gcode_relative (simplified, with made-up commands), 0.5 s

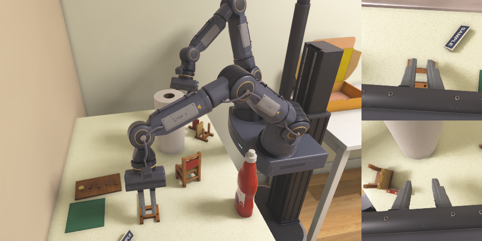R 427 -37 109, 27 41 -87, 87 -49 3, 35. L 613 429 49, 1 38 -93, 100 -4 0, 18. Base. Camera 615 977 686, -15 -83 -53, -98 19 -2

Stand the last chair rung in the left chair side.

T1 G91 G1 X92.4 Y-11.6 Z-7.9 A-3.4 B1.9 C19.5 S35.3
